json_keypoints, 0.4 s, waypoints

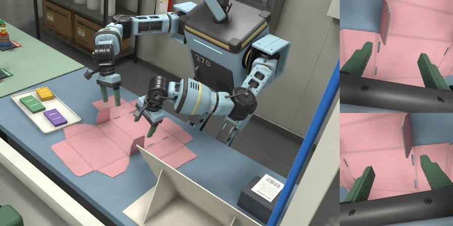R 617 -102 110, 0 28 -96, 3 -96 -28, 76. L 618 111 109, 0 -27 -96, -3 -96 27, 76. Base. Camera 1375 912 933, -62 -55 -56, -72 68 12
{"right": {"points": [616.9, -135.2, 225.2, 615.1, -55.4, 123.5, 618.3, -147.9, 96.6]}, "left": {"points": [618.6, 143.1, 224.3, 616.9, 64.4, 121.7, 619.4, 157.1, 95.8]}, "base": [0.0, 0.0, 0.000]}

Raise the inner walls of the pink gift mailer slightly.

{"right": {"points": [566.7, -196.1, 208.2, 560.1, -121.4, 98.7, 570.4, -233.0, 80.7]}, "left": {"points": [568.3, 204.5, 206.8, 562.4, 130.9, 96.5, 571.4, 242.7, 79.8]}}
